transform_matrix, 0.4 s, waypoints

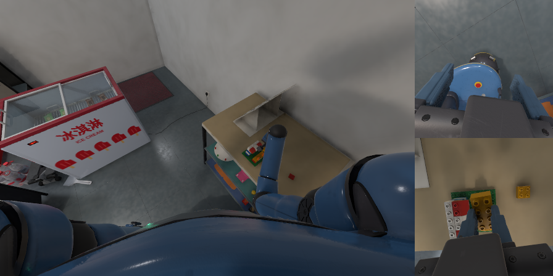R 471 -427 995, 17 -24 -96, -81 -59 0, 25. L 121 452 652, 0 0 -100, 98 -18 0, 94. Base. Camera 100 -8 1732, 54 -6 -84, -11 -99 0
right matrix: 0.559 -0.811 0.174 0.471 -0.776 -0.585 -0.236 -0.427 0.293 -0.003 -0.956 0.995; gripper: 0.025
left matrix: 0.176 0.984 -0.001 0.121 0.984 -0.176 -0.001 0.452 -0.001 0.000 -1.000 0.652; gripper: 0.094
base: 0.000 0.000 0.000

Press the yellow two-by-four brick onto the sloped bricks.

right matrix: 0.513 -0.858 0.021 0.512 -0.857 -0.513 -0.037 -0.381 0.043 0.001 -0.999 0.991; gripper: 0.014
